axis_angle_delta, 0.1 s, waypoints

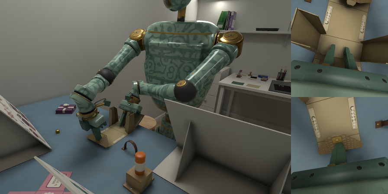R 511 -153 31, -27 3 -96, 4 100 2, 0. L 349 -144 16, 58 -3 -82, -4 -100 1, 24. Base. Camera 954 333 454, -81 -47 -34, -52 85 4

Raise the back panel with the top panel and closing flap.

right position: 1.9 -0.2 1.9; rotation: -0.13 -0.99 0.01 1.5
left position: 0.0 0.0 -0.4; rotation: 0.18 0.98 0.05 1.1; gripper: 2.4
base: 0.0 0.0 0.0
